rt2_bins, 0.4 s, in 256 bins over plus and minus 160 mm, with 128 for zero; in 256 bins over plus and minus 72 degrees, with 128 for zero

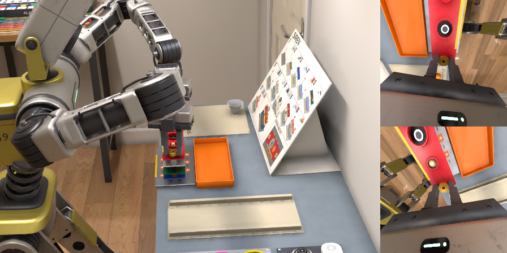R 343 -10 101, 0 0 -100, 97 -25 0, 25. L 353 159 101, 0 0 -100, -97 25 0, 25. Base. Camera 306 -1413 912, 5 88 -47, 100 -8 -5

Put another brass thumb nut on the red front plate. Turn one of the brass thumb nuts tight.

0 128 128 128 128 128 37 215 128 128 128 128 128 37 215 128 128 128
